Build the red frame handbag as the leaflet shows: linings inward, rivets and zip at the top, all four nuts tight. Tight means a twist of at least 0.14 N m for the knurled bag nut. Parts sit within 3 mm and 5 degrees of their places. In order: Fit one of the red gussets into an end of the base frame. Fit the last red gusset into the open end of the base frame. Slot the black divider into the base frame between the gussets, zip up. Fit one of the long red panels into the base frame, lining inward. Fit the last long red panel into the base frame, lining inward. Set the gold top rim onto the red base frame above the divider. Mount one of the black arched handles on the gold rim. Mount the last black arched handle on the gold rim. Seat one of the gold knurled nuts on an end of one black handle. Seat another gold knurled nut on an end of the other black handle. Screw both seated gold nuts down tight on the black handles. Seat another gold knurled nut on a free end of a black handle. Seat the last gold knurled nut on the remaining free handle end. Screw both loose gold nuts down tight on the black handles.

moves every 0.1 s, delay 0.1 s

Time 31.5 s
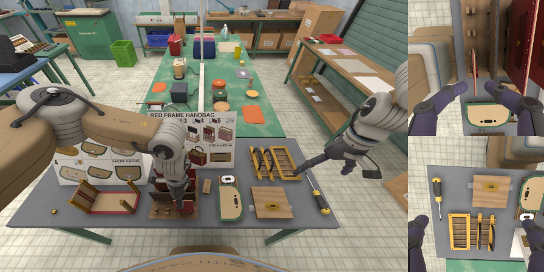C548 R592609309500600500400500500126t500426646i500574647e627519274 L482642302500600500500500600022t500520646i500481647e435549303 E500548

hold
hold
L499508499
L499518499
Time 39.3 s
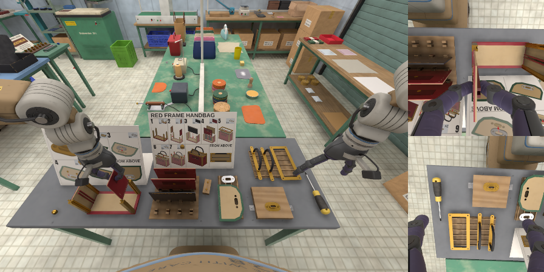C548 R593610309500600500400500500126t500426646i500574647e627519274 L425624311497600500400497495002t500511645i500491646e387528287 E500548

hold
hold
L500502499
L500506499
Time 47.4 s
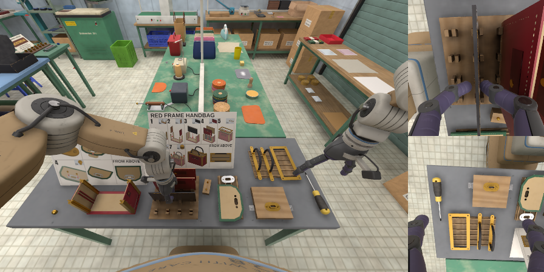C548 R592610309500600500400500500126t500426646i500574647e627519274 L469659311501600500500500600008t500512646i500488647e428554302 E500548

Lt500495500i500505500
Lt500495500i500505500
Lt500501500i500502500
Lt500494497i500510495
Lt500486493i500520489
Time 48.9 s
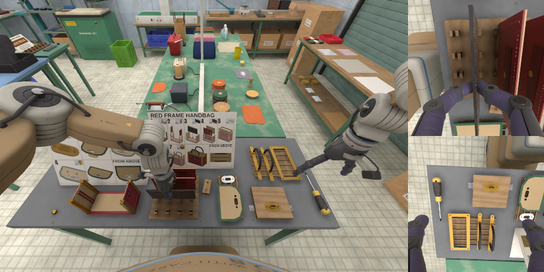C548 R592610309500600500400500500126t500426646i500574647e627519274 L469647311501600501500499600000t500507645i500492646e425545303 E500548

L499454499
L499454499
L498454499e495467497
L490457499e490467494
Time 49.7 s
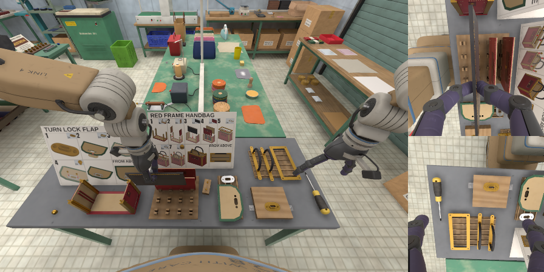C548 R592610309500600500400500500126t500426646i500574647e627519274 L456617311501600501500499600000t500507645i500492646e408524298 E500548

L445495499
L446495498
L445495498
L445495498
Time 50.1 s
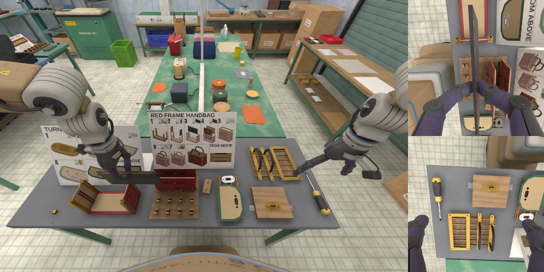C548 R593610309500600500400500500126t500426646i500574647e627519274 L434615311501600500500500600000t500507645i500492646e390523288 E500548

L446495499e468499472
L445495499e471499471
L448496499
L454502498
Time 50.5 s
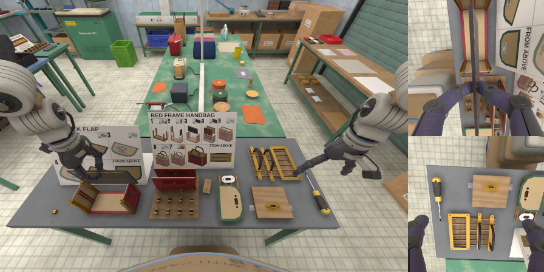C548 R593610309500600500400500500126t500426646i500574647e628519274 L412614311502600500500500600000t500507645i500492646e376524275 E500548

L464509498
L477515499
L491516499
L498511499
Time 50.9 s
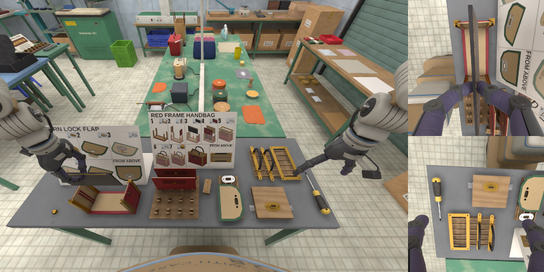C548 R593610309500600500400500500126t500426646i500574647e628519274 L401620311501600500500500600000t500507645i500492646e373528271 E500548

hold
hold
hold
hold
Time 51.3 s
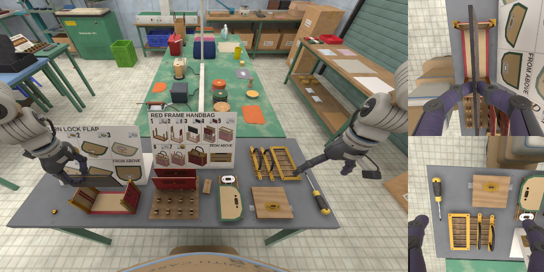C548 R593610309500600500400500500126t500426646i500574647e628519274 L401621311501600500500500600000t500507645i500492646e372528271 E500548

hold
L502499499
hold
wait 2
L500501499497499501500
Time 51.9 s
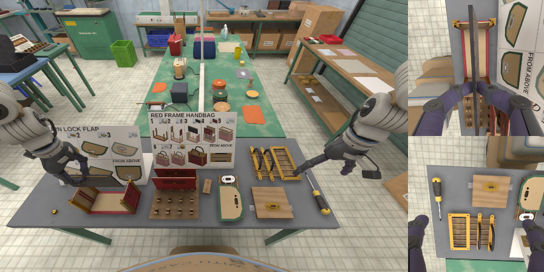C548 R593610309500600500400500500126t500426646i500574647e628519274 L402621311501600500500500600000t500507645i500492646e373528271 E500548

L500505500494499501500
L500510500494500501500
L500512500
L500512499500500500500
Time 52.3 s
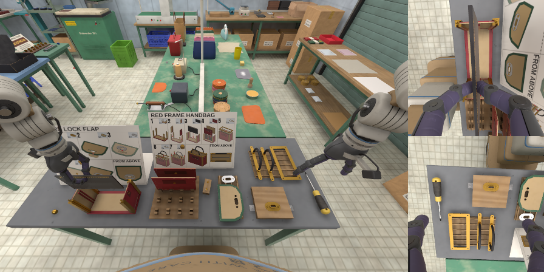C548 R593610309500600500400500500126t500426646i500574647e628519274 L401624311500600494499506600000t500507645i500492646e376530276 E500548

L500511498
L500506498
hold
L500499499
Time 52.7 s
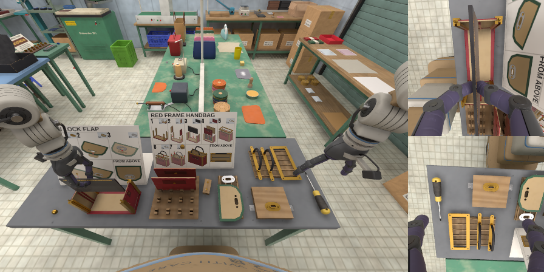C548 R593610309500600500400500500126t500426646i500574647e628519274 L401628311500600494499506600000t500507645i500492646e376532277 E500548

hold
hold
hold
L500502499
L500505499500501499500
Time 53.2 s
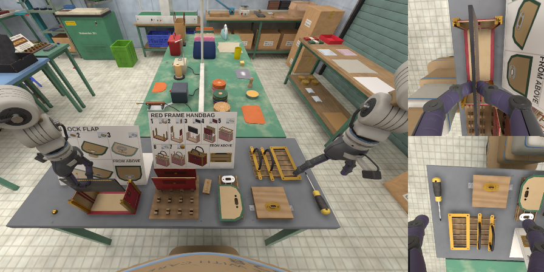C548 R593610309500600500400500500126t500426646i500574647e628519274 L401629311500600494499506600000t500507645i500492646e376532277 E500548

L500507499
L500508498
L501509499
L501510499
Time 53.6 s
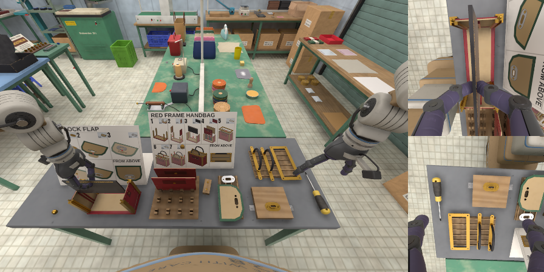C548 R593610309500600500400500500126t500426646i500574647e628519274 L401633311501600494500506600000t500507645i500492646e376534277 E500548

L500515499
L500522499
L500527498
L500530498
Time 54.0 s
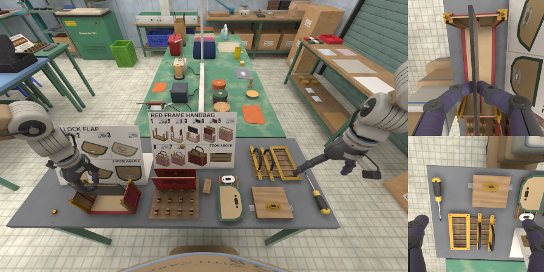C548 R593610309500600500400500500126t500426646i500574647e628519274 L401640311501600493500507600000t500507645i500492646e377537279 E500548

L500531499
L501529499
L501523499
L500516499e504515502
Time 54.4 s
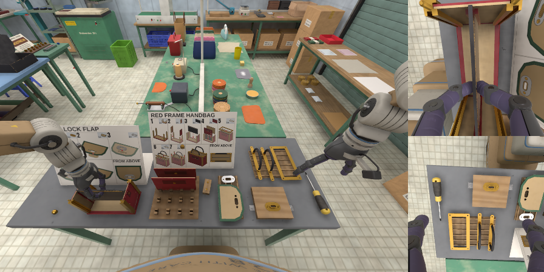C548 R593610309500600500400500500126t500426646i500574647e628519274 L402654311501600493500507600000t500507645i500492646e381546282 E500548

L500510499e502513500
L500507498e501511499
L500504498
hold
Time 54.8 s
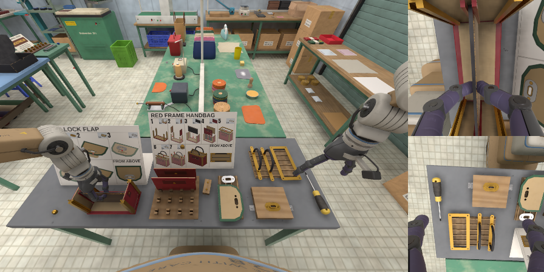C548 R593610309500600500400500500126t500426646i500574647e628519274 L401658311501600494500506600000t500507645i500492646e381551281 E500548

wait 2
Lt500491496i500514494
Lt500501500i500501500
Lt500502500i500498500
L500499499t500504500i500496500
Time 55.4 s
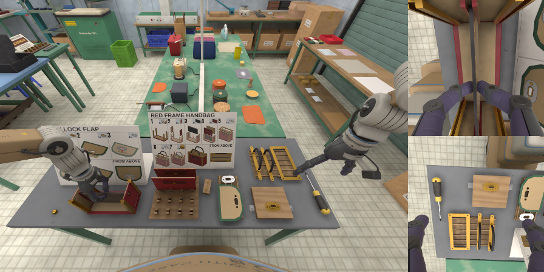C548 R593610309500600500400500500126t500426646i500574647e628519274 L401658311501600494500506600001t500509646i500491647e380551281 E500548

Lt500509500i500491500
Lt500510500i500491500
Lt500506500i500494500
hold
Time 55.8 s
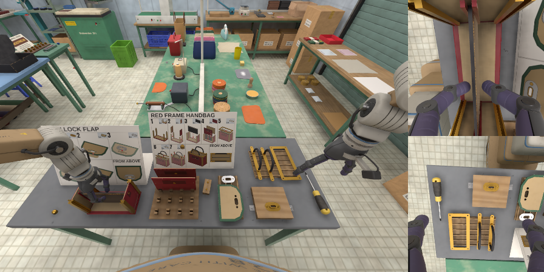C548 R593610309500600500400500500126t500426646i500574647e628519274 L401659311501600494500506600019t500518646i500483646e381551281 E500548

hold
hold
L500488499
L501477499
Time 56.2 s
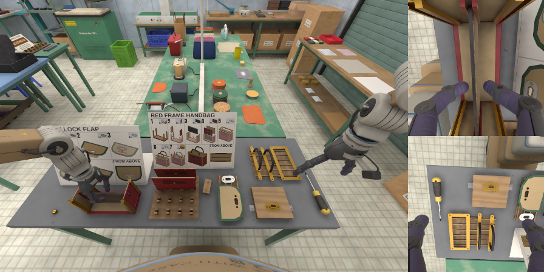C548 R593610309500600500400500500126t500426646i500574647e628519274 L401657311501600494500506600019t500518646i500482646e380550281 E500548

L504465499
L510462499
L525471500500500500500
L541484502501500500500
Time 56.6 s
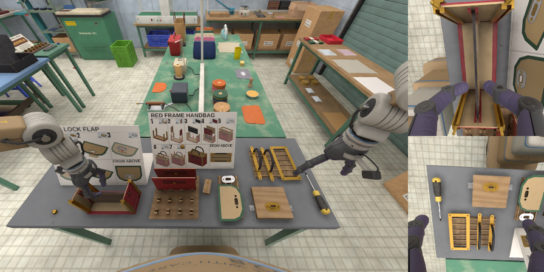C548 R593610309500600500400500500126t500426646i500574647e628519274 L406644312501600495500505600019t500518646i500482646e379543280 E500548

L552494502
L555498502501500500500e532502528
L554500502501500500500
L555500502501500500500
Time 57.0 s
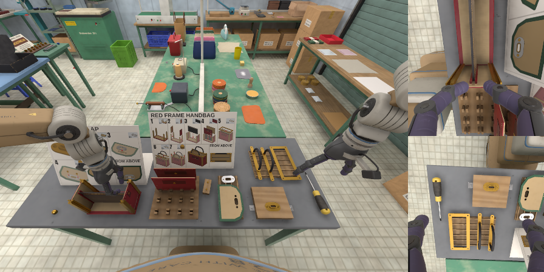C548 R593610309500600500400500500126t500426646i500574647e627519274 L428643313500600496500504600019t500518646i500482646e390544290 E500548

L554500501501500500500
L553501502502500500500
L553501504
L552500506
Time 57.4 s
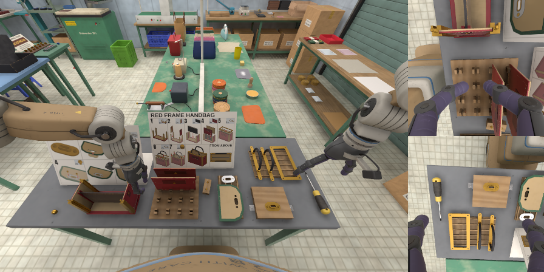C548 R592610309500600500400500500126t500426646i500574647e627519274 L450644315500600498500502600019t500518646i500482646e407547299 E500548

L549500512501500500500
L543500518502500500500
L532500520
L520499515
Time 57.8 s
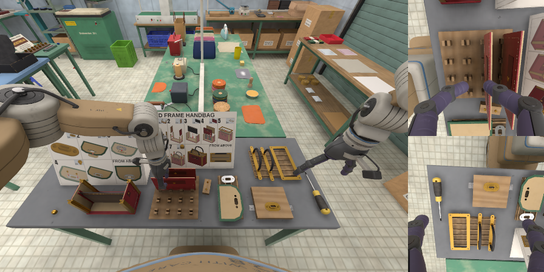C548 R592610309500600500400500500126t500426646i500574647e627519274 L467644321499600499500501600019t500518646i500482646e425549303 E500548

L508499508501500499500
hold
hold
hold
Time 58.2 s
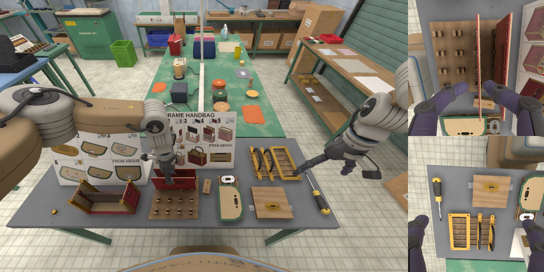C548 R592610309500600500400500500126t500426646i500574647e627519274 L470644324500600500500500600019t500518646i500482646e428549303 E500548

hold
hold
L498499499
L497499499
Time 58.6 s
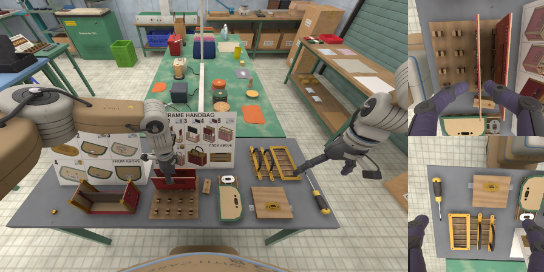C548 R592610309500600500400500500126t500426646i500574647e627519274 L470644324500600500500500600019t500518646i500482646e427549303 E500548

hold
hold
hold
L498506500
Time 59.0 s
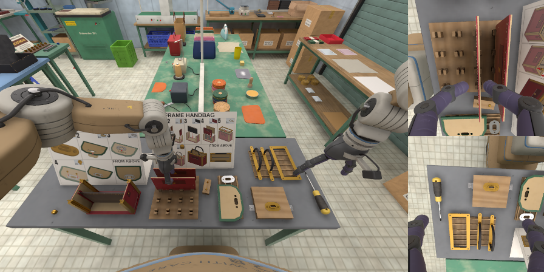C548 R592610309500600500400500500126t500426646i500574647e627519274 L469644324500600500500500600019t500518646i500482646e427549303 E500548

L498514502
L498518501
L498518500
L499516499
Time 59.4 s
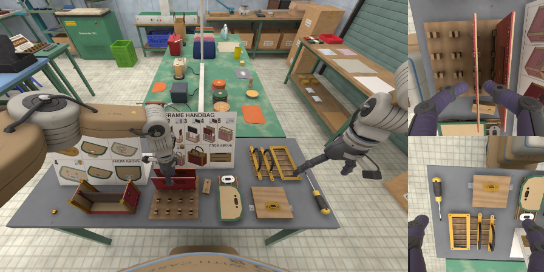C548 R592610309500600500400500500126t500426646i500574647e627519274 L469651325500600500500500600019t500518646i500482646e429553302 E500548

L499512499
L499507498
L499502499501500500500
L499499499
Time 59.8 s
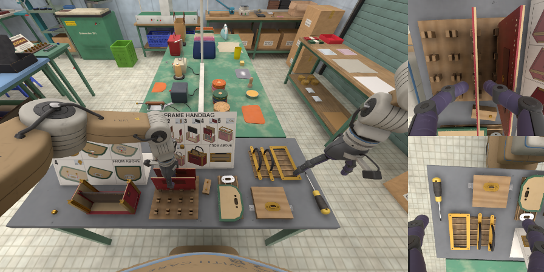C548 R592610309500600500400500500126t500426646i500574647e627519274 L469655325500600500500500600019t500518646i500482646e430556302 E500548

hold
Lt500496500i500504500
hold
Lt500496500i500504500
Lt500496500i500505500
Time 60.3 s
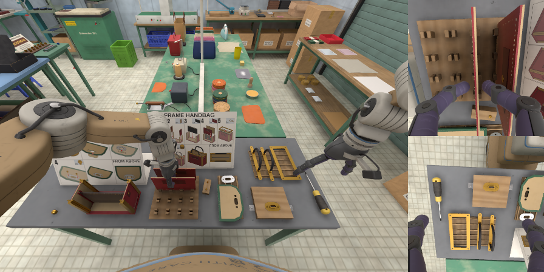C548 R592610309500600500400500500126t500426646i500574647e627519274 L469655325500600500500500600013t500515646i500485646e430556302 E500548

Lt500496500
Lt500496500i500505500
Lt500496500i500505500
Lt500496500i500505500
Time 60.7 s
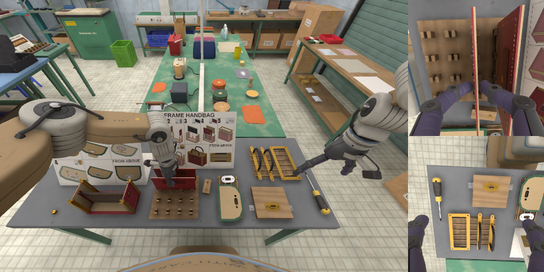C548 R592610309500600500400500500126t500426646i500574647e627519274 L469655325500600500500500600004t500510646i500490647e430556302 E500548

Lt500498500i500502500
Lt500494497i500510495
Lt500488493i500520489
Lt500482490i500527483
Li500526485
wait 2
L499487498
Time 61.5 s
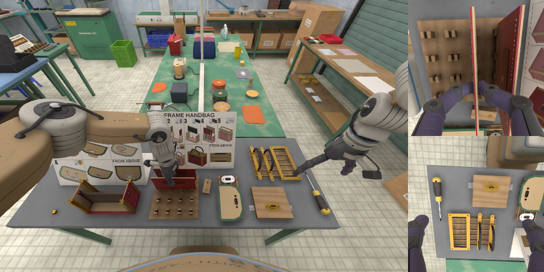C548 R592610309500600500400500500126t500426646i500574647e627519274 L469655325500600500500500600000t500507645i500493646e430556302 E500548

L499475498e497482503
L499463499
L499456499
L499452499
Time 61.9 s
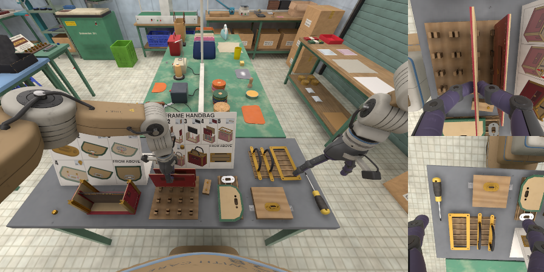C548 R592610309500600500400500500126t500426646i500574647e627519274 L469642325500600501500499600000t500507645i500493646e427547303 E500548

L499452499e498462500
L499451498e500456499
L497453498e500460497
L494461498499498500500e497470496
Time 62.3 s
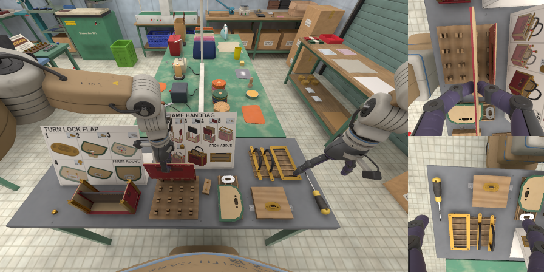C548 R592610309500600500400500500126t500426646i500574647e627519274 L469623325500600501500499600000t500507645i500493646e425531303 E500548

L490471499499494500500e494475495
L488482499499488500500e494481495
L488489498500483500500
L488493497500481500500
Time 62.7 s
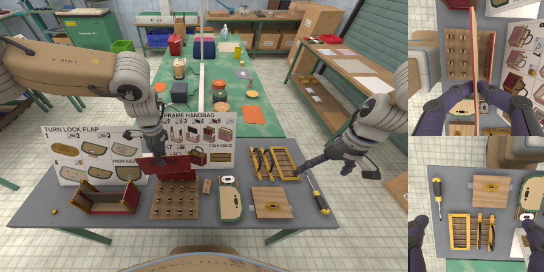C548 R592610309500600500400500500126t500426646i500574647e627519274 L465614325500600501485499599000t500507645i500493646e421522301 E500548

L487495498500480500500
L485497498499480500500
L484498498499480500500e490500498
L484498498500481500500e490493496
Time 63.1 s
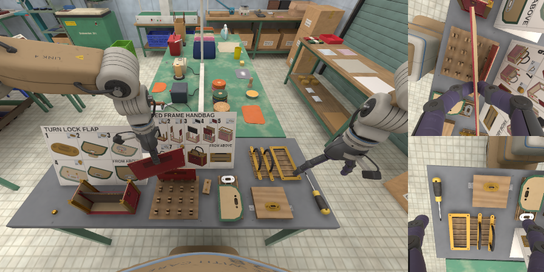C548 R592610309500600500400500500126t500426646i500574647e627519274 L460613324500600500457500590000t500507645i500493646e416523300 E500548

L484497498500481500500
L484497498500480500500
L484498498500480500500
L484498498500480500500
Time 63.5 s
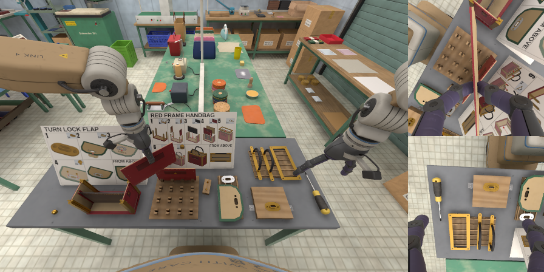C548 R592610309500600500400500500126t500426646i500574647e627519274 L454613324500600500434500575000t500507645i500493646e411522298 E500548

L484498498500480500500
L484498498500481500500
L484498498500481500500e491497496
L484498498500480500500e492493495
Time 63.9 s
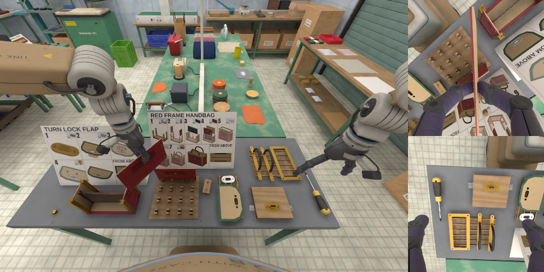C548 R592610309500600500400500500126t500426646i500574647e627519274 L447613324500600500415500553000t500507645i500493646e406522296 E500548

L485497498500480500500e492495495
L484497497500480500500
L484497498500481500500
L485498498500481500500
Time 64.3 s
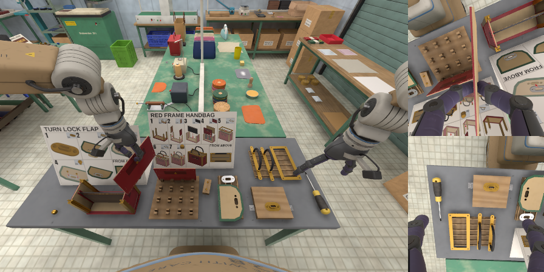C548 R592610309500600500400500500126t500426646i500574647e627519274 L441612324500600500404500527000t500507645i500493646e401521294 E500548

L485498498500480500500
L484498498500480500500
L484498498500480500500
L485498498500481501500e493499496
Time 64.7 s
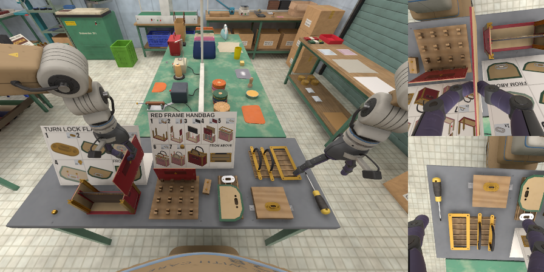C548 R592610309500600500400500500126t500426646i500574647e627519274 L435612323500600500400500499000t500507645i500493646e396522292 E500548

L485497498500480501500e495493495
L485497498500480500500e493494494
L485498497500480500500e491498494
L484498498500481500500
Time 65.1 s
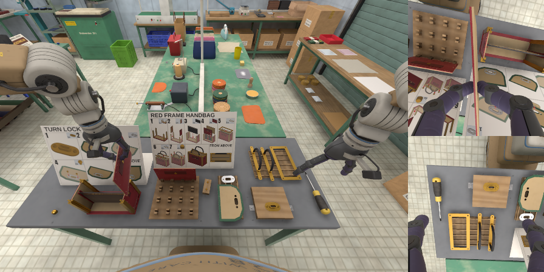C548 R592610309500600500400500500126t500426646i500574647e627519274 L429611323500600500404500471000t500507645i500493646e393521289 E500548

L484498498500481500500
L484498498500480500500
L485497498500480500500
L485497498500480500500
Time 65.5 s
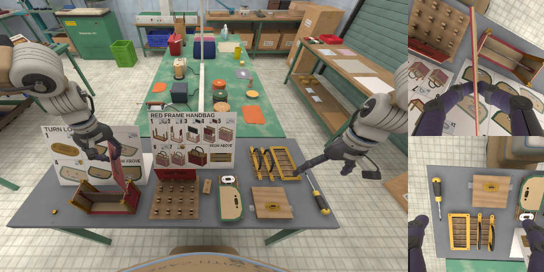C548 R593610309500600500400500500126t500426646i500574647e628519274 L423611323500600500416500445000t500507645i500493646e388522286 E500548

L485497498500480500500
L485498498500480501500
L485498498500481501500e494500495
L485498498500481500500e496496495
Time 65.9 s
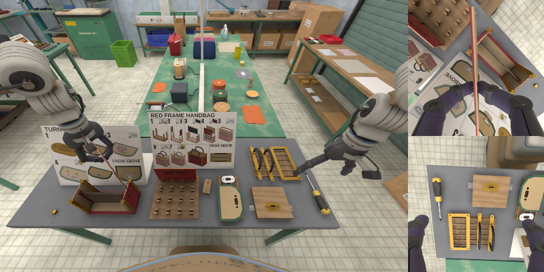C548 R593610309500600500400500500126t500426646i500574647e628519274 L416611322500600500435499424000t500507645i500493646e385523284 E500548

L486497498500481500500e496493494
L486497498500480500500e496497495
L485498498500480500500e494501495
L485498498500481501500
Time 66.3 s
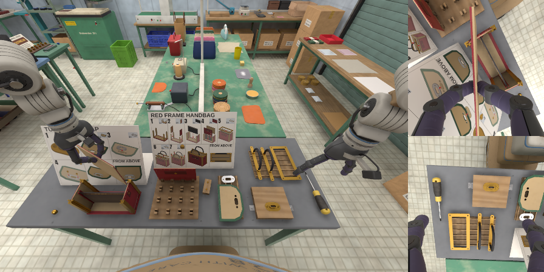C548 R593610309500600500400500500126t500426646i500574647e628519274 L410610322500600499459500409000t500507645i500493646e382521281 E500548

L485498498500480501500
L487499498500480500500
L488501498500480500500
L489505498501483500500
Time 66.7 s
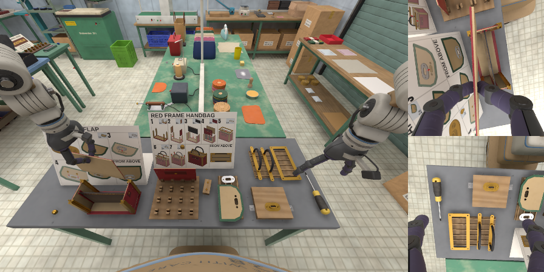C548 R593610309500600500400500500126t500426646i500574647e628519274 L405611322500600499487499401000t500507645i500493646e380523279 E500548

L490508498501486500500
L492513498500491500500
L495516498
L498512498
